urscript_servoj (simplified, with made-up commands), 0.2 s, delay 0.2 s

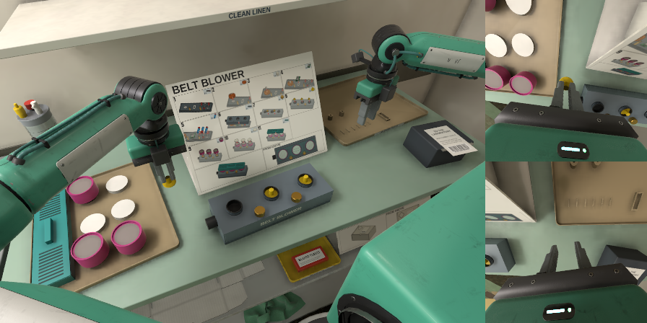R joints 81 67 -73 119 -89 99 49, 486 -337 120, -1 0 -100, 5 -100 0, 34. L joints 102 47 -98 104 97 -88 49, 579 229 131, 1 0 -100, -14 -99 0, 11. Torso joints 555. Base. Camera 96 294 610, 62 -35 -70, -52 -85 -4
right: servoj([1.4074, 1.1729, -1.2754, 2.0806, -1.5485, 1.7288, 0.8485])
right: rq_move(176)
left: servoj([1.7722, 0.8136, -1.7151, 1.8153, 1.6949, -1.5363, 0.8502])
left: rq_move(231)
set_torso([0.555])
set_base([0.000, 0.000, 0.0000])

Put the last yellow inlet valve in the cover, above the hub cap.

right: servoj([1.4095, 1.1719, -1.2742, 2.0794, -1.5473, 1.7310, 0.8484])
left: servoj([1.7820, 0.7839, -1.6978, 2.0981, 1.7103, -1.5151, 1.1611])
left: rq_move(236)
set_torso([0.554])
set_base([0.000, 0.000, 0.0002])
